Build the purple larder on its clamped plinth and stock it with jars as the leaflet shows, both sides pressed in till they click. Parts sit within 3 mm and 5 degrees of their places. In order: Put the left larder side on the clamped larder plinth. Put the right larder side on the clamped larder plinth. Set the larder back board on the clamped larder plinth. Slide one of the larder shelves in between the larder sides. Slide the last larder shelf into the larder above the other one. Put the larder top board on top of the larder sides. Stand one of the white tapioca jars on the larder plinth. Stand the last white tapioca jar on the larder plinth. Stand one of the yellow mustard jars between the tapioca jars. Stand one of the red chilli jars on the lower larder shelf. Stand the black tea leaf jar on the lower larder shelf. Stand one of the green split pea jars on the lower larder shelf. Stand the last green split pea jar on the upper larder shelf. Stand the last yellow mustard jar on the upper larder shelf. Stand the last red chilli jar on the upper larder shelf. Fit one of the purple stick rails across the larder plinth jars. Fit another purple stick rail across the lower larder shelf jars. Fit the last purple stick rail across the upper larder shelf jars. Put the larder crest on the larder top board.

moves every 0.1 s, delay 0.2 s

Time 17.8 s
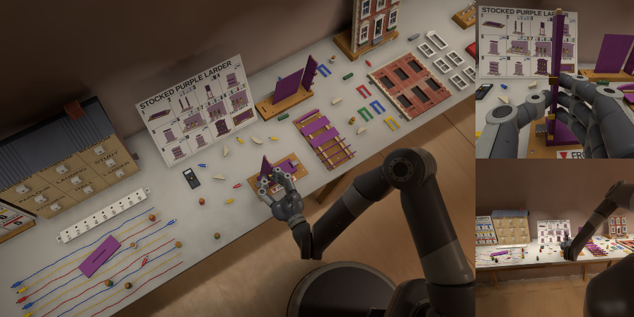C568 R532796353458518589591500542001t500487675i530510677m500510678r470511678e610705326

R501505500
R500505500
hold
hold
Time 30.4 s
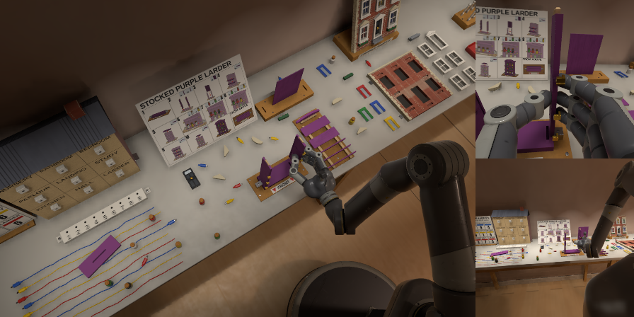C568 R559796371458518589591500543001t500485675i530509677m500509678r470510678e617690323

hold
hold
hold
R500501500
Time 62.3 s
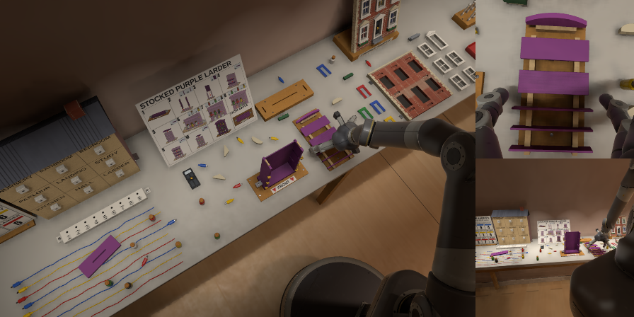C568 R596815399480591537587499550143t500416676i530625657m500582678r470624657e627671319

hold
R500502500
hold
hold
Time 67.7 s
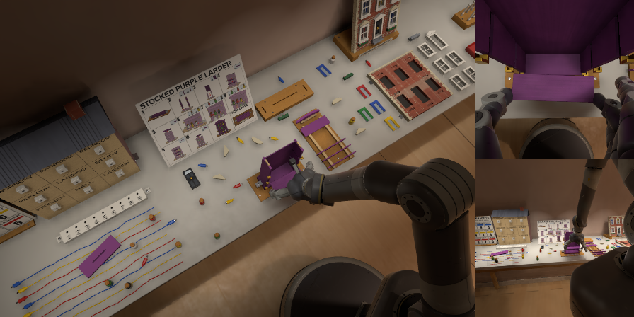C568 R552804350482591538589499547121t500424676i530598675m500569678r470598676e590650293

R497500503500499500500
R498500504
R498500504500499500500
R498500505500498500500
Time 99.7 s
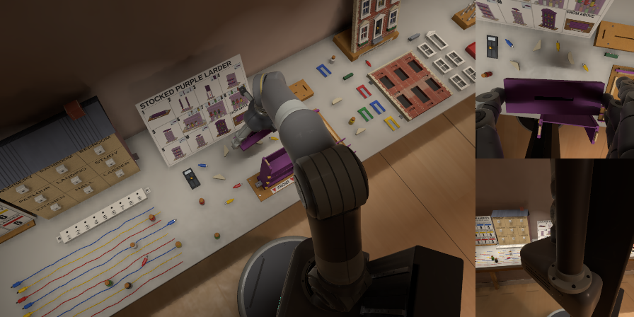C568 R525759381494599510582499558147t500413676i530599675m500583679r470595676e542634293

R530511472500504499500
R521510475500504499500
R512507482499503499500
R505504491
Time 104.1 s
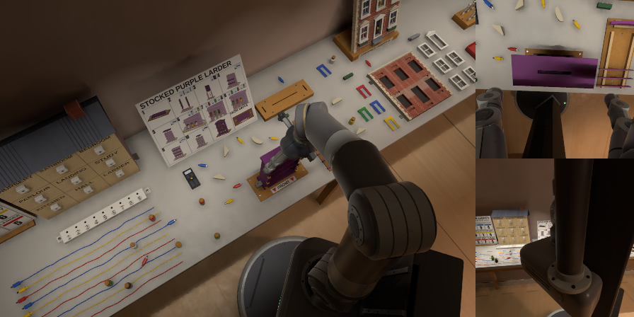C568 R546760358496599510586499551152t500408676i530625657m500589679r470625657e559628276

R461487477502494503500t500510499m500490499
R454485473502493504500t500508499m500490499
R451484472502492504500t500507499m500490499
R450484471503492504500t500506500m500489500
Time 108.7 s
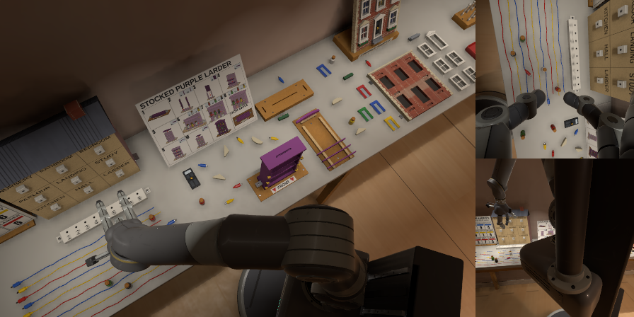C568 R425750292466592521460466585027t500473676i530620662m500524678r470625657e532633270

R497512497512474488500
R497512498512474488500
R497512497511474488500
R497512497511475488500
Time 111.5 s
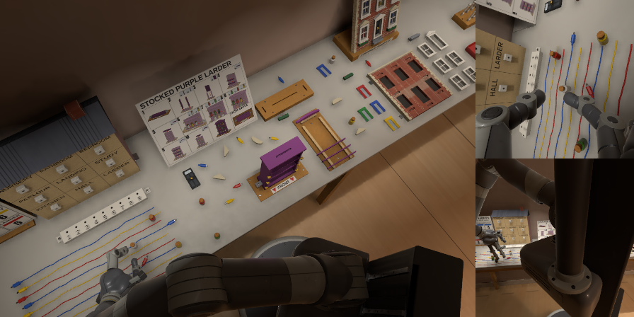C568 R416791284497568573559560446027t500473676i530624657m500524678r470625657e482672256

R498514497509480478500
R498514497509480477500
R497514497509481477500
R498514497509482478500
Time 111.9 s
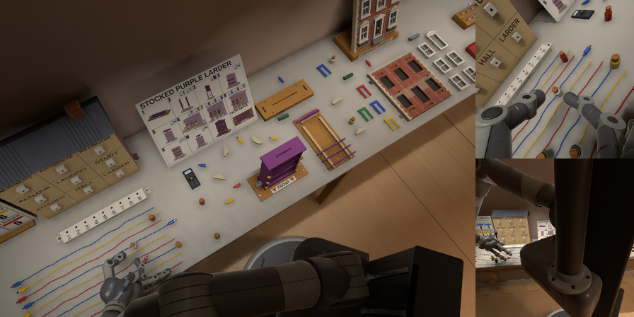C568 R415797283495559580589539476027t500473676i530624657m500524678r470625657e478680248

R498514497509483479500
R498512498509486481500e495519489
R499509498507489485500
R499507499505492489500
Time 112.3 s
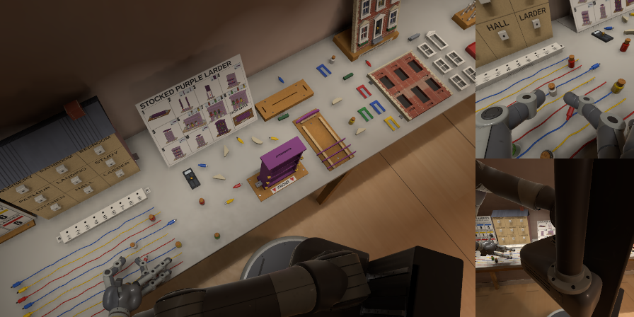C568 R414802282493551586599511502027t500473676i530624657m500524678r470625657e476687243

R500504499503495493500
R500503499502497496500
hold
R500500501
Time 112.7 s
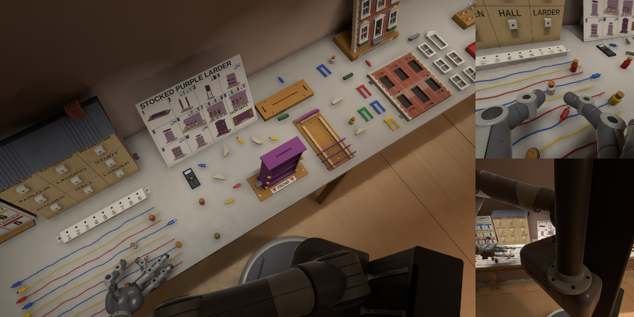C568 R413805281491547588599495513027t500473676i530624657m500524678r470625657e474692240

hold
hold
R499503504
R498508509
R496513515
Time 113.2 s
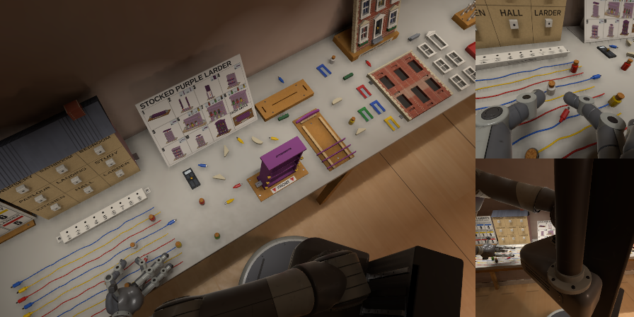C568 R413805282491546588599495513027t500473676i530624657m500524678r470625657e474693240

R495516518
R495515518
R497513517
R497510515499500501500
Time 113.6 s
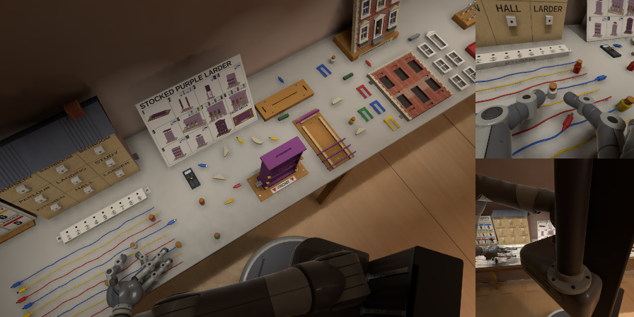C568 R411811288491546588599494513027t500473676i530624657m500524678r470625657e472699243

R498508513
R499506511
R499505509
R499503505
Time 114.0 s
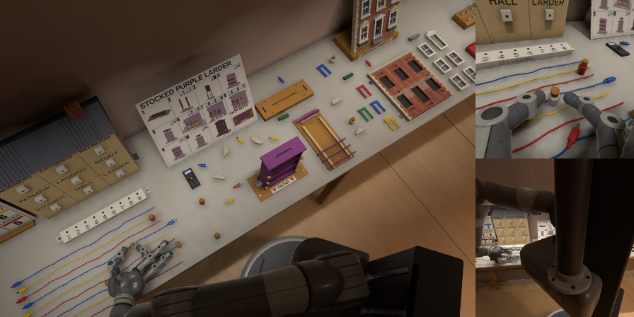C568 R410816295491547588599495513027t500473676i530624657m500524678r470625657e470701246

R500500502
hold
hold
Rt500503500m500497500
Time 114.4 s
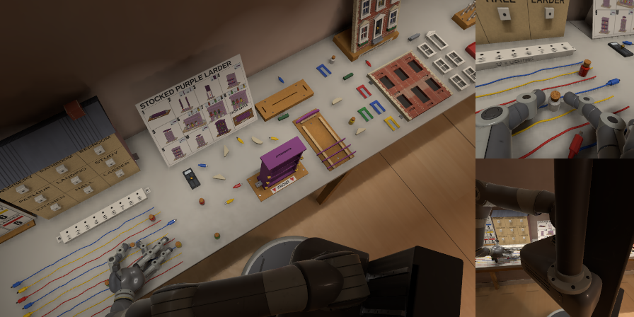C568 R410817297491547588599495513027t500473676i530624657m500524678r470625657e470702247

Rt500511500m500490500
Rt500502499i500498502m500497499r500498502
Rt500502500i500501500m500499500r500499500
Rt500504500m500496500r500500499
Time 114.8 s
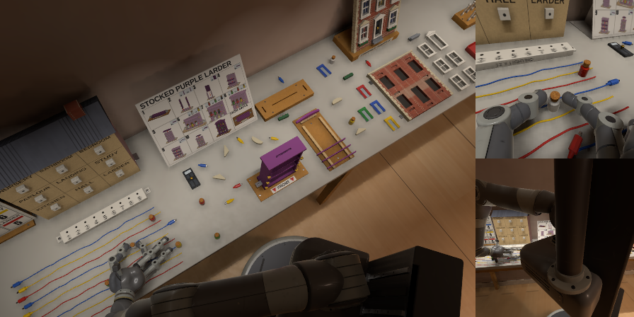C568 R410817297491547588599495513016t500479676i530624657m500518678r470625657e470702247

Rt500503501m500497501r500501499
Rt500504501
Rt500500499
Rt500503498i500498501m500494497r500495504
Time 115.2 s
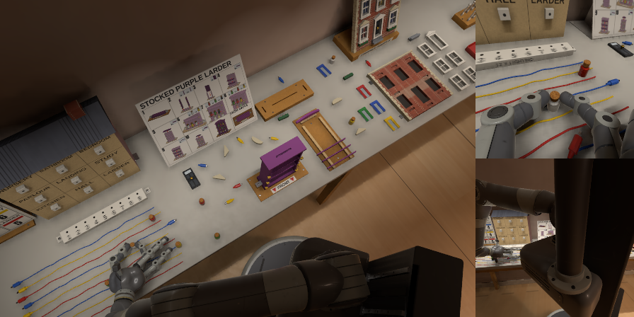C568 R410817297491547588599495513014t500480676i530624658m500518678r470625656e470702247

Ri500495504r500493506
Rt500504499i500494505m500493498r500493506
Ri500496503r500492506
R500499500i500499501r500492506
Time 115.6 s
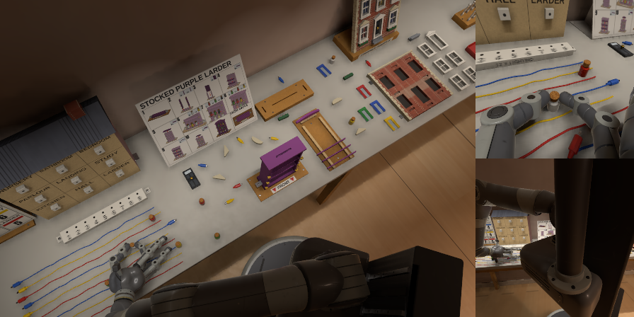C568 R410817297491547588599495513013t500481675i530616664m500516677r470619661e470702247

R500494500r500492506
R500487499t500504499i500501499r500492505
R501481499
R501478499
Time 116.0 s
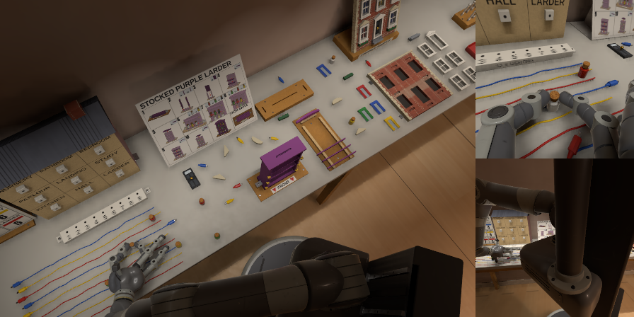C568 R410815297491547588599495513012t500481676i530614666m500516678r470611667e470701247

R500480499i500498501r500498501
R500486499i500497502e503489504
R501493500i500496502
Ri500496502
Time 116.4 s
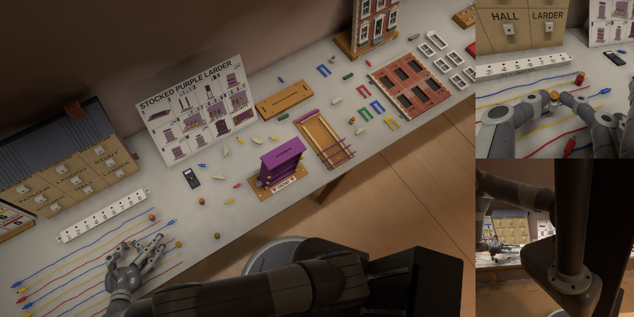C568 R410806296490547588599496513012t500481676i530612667m500516678r470606670e473693246

hold
Ri500496502
hold
R500499501499501502500
R500497502498503504500
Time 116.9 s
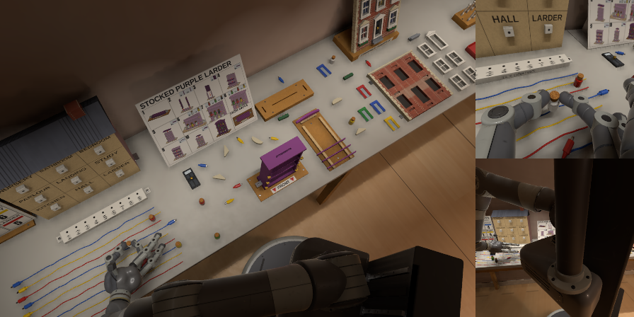C568 R410805296491547588599495513012t500481676i530607670m500516678r470606670e473692248

R500495504495505507500
R501493506493507511500
R502490509490511515500
R502488510488514518500
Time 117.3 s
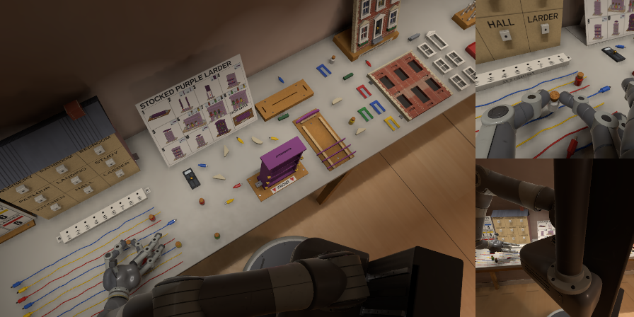C568 R410804297491551586600505507012t500481676i530605671m500516678r470606670e473690250

R502487511487515520500
R503487511487516521500
R502486511487518521500
R502486512486519520500
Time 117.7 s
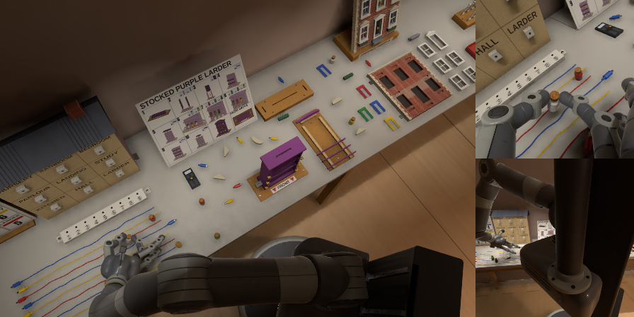C568 R411799302492563578593533483012t500481676i530605671m500516678r470606670e477680259

R502486512486519520500
R502486512487519520500
R503487511488519520500
R503487511488520519500e517482523
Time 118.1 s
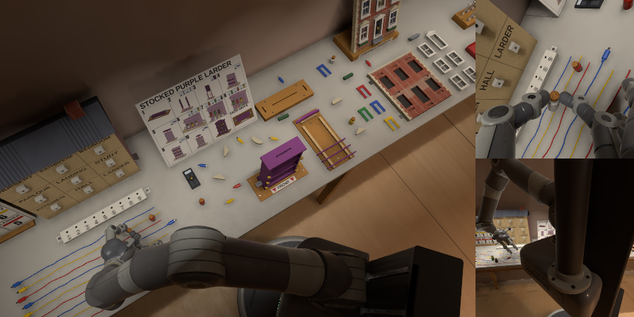C568 R412793306491574566569553450012t500481676i530605671m500516678r470606670e483670270

R502487511487521518500
R502488512487520518500
R502487511488521518500
R503487511488522517500
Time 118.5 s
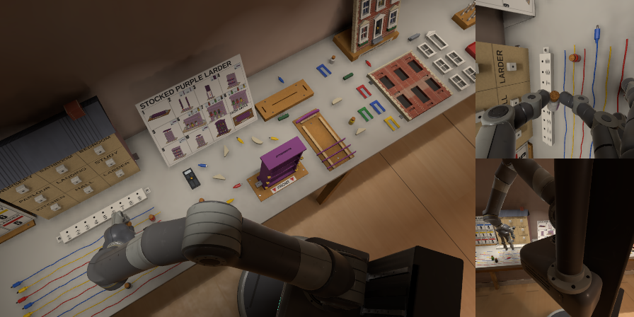C568 R413787311487582555531556424012t500481676i530605671m500516678r470606670e491662279

R503488511487521517500
R503488511487521517500
R503487511488522517500
R503488511487522516500
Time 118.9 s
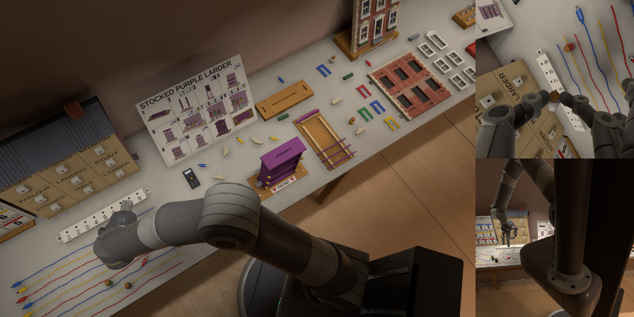C568 R414782315480587545489544411012t500481676i530605671m500516678r470606670e499655285

R503488511487522516500
R503488512487523515500
R503488511486523515500
R503488510486522515500
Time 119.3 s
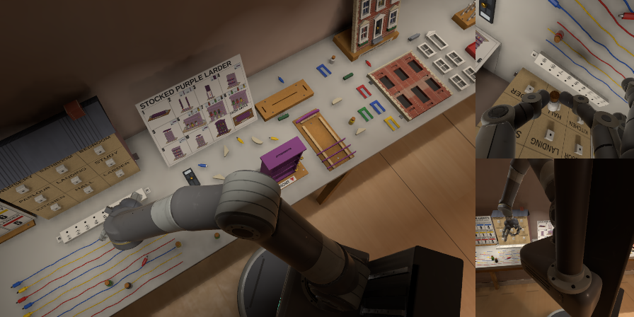C568 R415777320472589537450519416012t500481676i530605671m500516678r470606670e507649289

R503488511486522515500
R503488511486522515500
R502488511486522514500
R503488510485522514500
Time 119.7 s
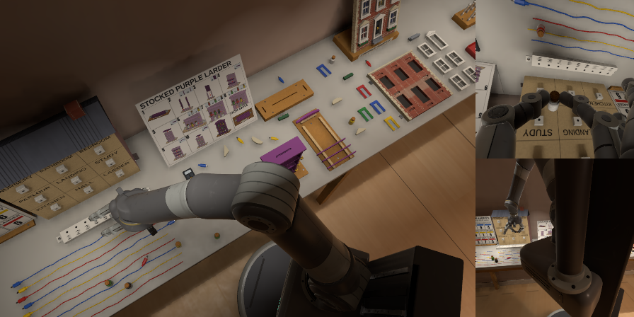C568 R416771325462588530422487438012t500481676i530605671m500516678r470606670e514645291

R503488511485522514500
R503489511485522514500
R503489510484522514500
R503488510483522514500
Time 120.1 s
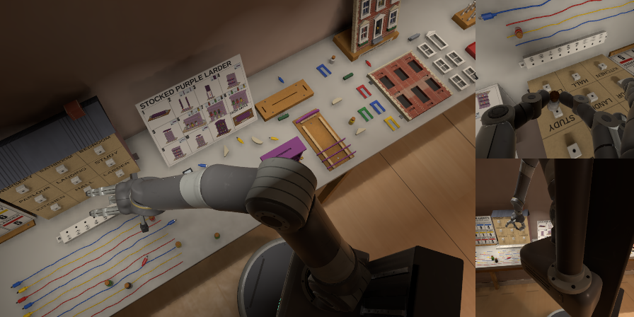C568 R417766329452584525413459474012t500481676i530605671m500516678r470606670e521642291

R503488511483521513500
R503488510484521513500
R502489510483521514500
R502489509483520514500
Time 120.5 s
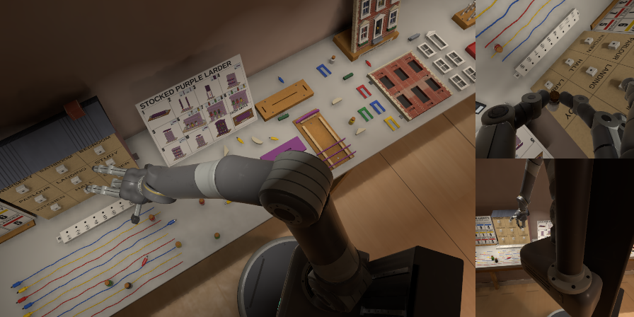C568 R418760334443579522422439516012t500481676i530605671m500516678r470606670e526640293

R503488512482520514500
R503488511481520514500
R503489510481519514500
R503489510482519514500
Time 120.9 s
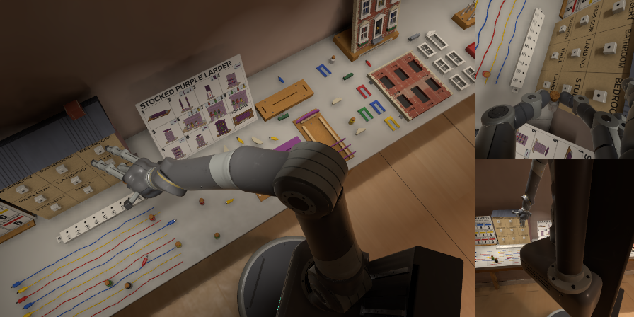C568 R419755339434572522448435556012t500481676i530605671m500516678r470606670e533639297

R503488510481519514500
R502488510480518514500e517503515
R503489511480517514500e517504516
R502489510480517515500e517506518
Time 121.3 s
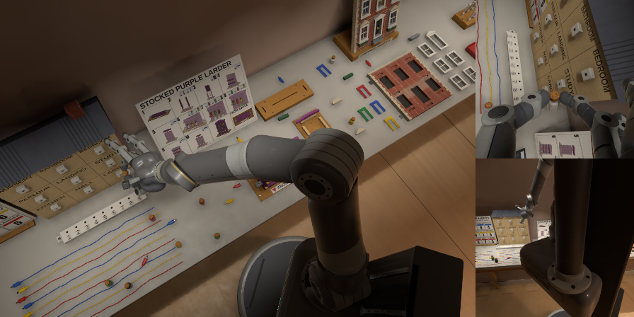C568 R421749344425562524487451586012t500481676i530605671m500516678r470606670e542639304

R502489510481516515500
R502490509482514514500
R502491508485512511500
R501493506488509509500
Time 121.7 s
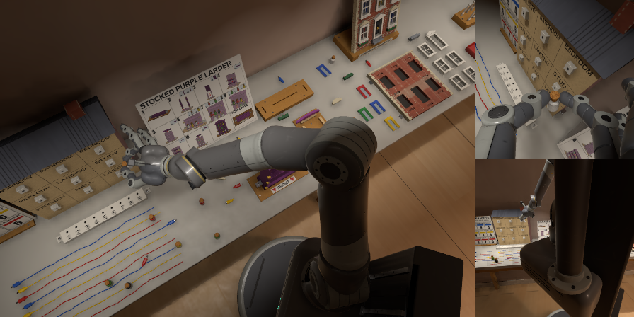C568 R422744348419553526515476596012t500481676i530605671m500516678r470606670e547641309

R500496503492505507500
R501498503496503504500
hold
hold
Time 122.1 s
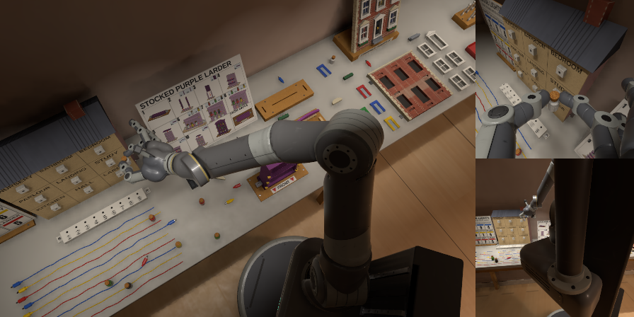C568 R422741350416547528529494596012t500481676i530605671m500516678r470606670e552643315

R499500499500500500500
R500500500
hold
B494500500
B484500500
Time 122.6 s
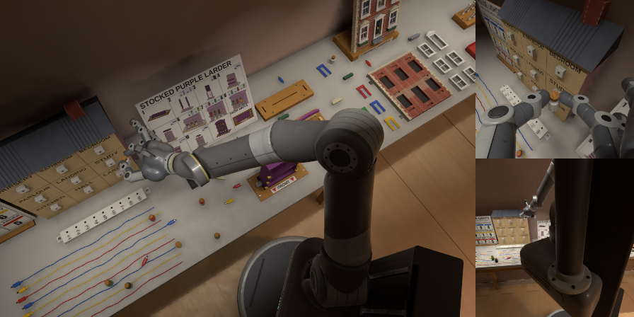C568 R422741350416547528530495595012t500481676i530605671m500516678r470606670e553644315

B473500499
B462500499
B453500499
B446500499
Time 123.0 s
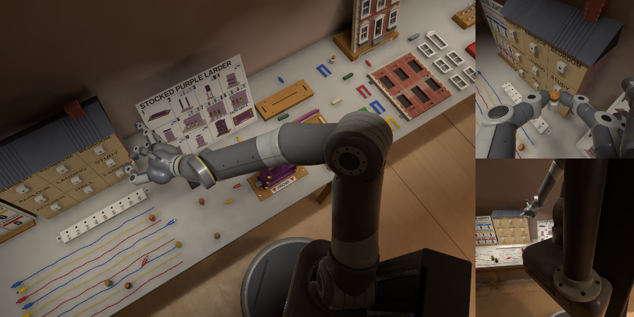C568 R428741348416547528529495595012t500481676i530605671m500516678r470606670e559644313

B441500499
B437500500
B436500500
B436500500
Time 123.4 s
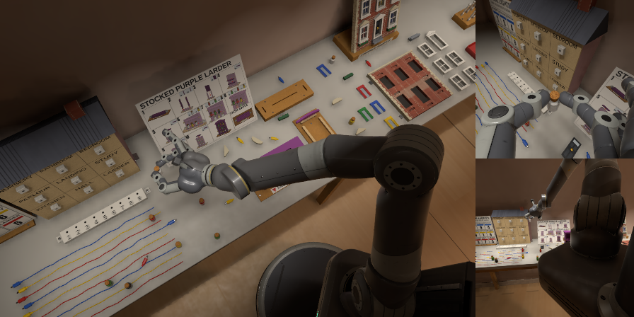C568 R450741340416547528529495595012t500481676i530605671m500516678r470606670e581644306

B439500501
B444500501
R499500500 B452500500
B460500500
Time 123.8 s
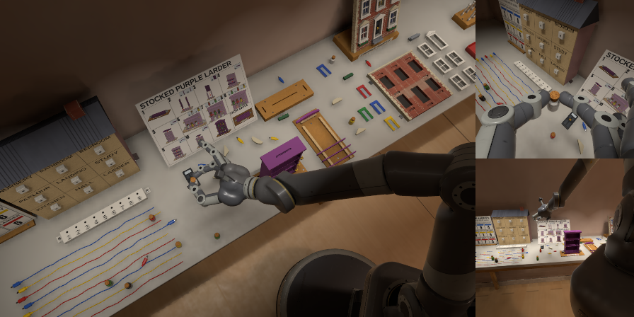C568 R477741331416547528529495595012t500481676i530605671m500516678r470606670e608644297

B469500501
B480500501
B492500500
hold
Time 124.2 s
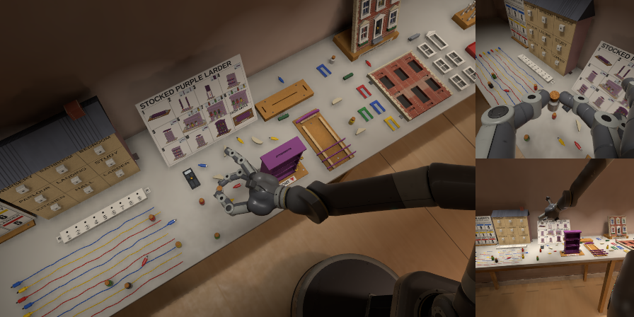C568 R494741325416547528529495596012t500481676i530605671m500516678r470606670e625643291

hold
hold
hold
hold
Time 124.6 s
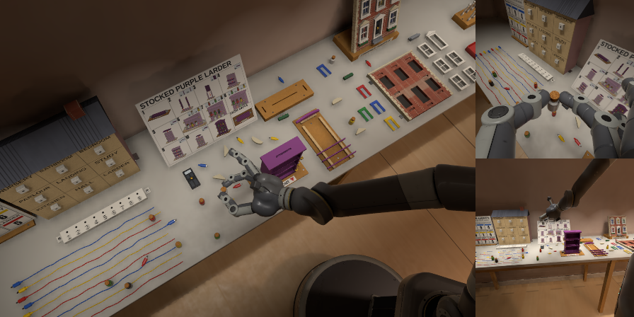C568 R496741325416547528529495595012t500481676i530605671m500516678r470606670e627644290

hold
hold
hold
R503501499500501499500
